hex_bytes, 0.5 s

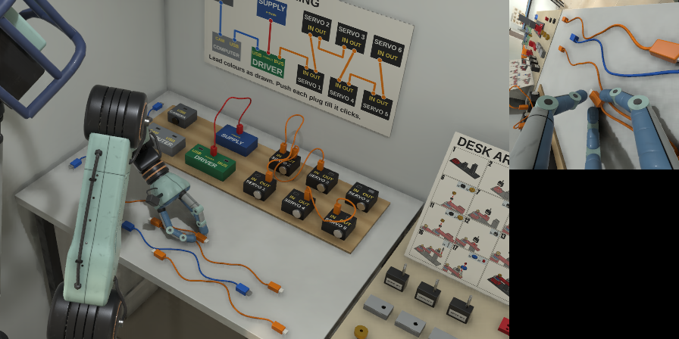R -68 1134 1137, 62 59 -51, -48 80 35, 23, tips 0 -20 147, 18 8 146, -17 7 146. Base. Camera 1152, 3 64 77, 100 -5 0

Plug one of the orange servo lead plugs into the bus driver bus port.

808817811800800800EB780086E8017BF7D780C85B7BE80B800800800
